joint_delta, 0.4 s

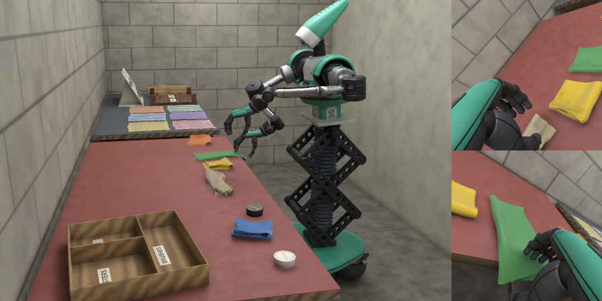R joints 70 7 -109 100 12 -102 126, 420 59 14, 32 -1 -95, 89 -34 31, 61, tips 15 9 124, 21 85 125, 4 85 125, -12 85 122, -27 88 110. L joints 68 87 -69 109 93 -38 -9, 508 342 185, 16 -8 -98, -87 45 -18, 40, tips 15 -20 124, 21 -74 125, 4 -75 125, -13 -75 122, -28 -77 109. Torso joints 279. Base. Camera 847 2155 641, -15 -95 -28, -99 16 0

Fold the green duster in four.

R515516408526372526505501t500500500i500500500m500500500r500500500l500499500 L500500500500500500500499t500500500i500499500m500500500r500500500l500500500
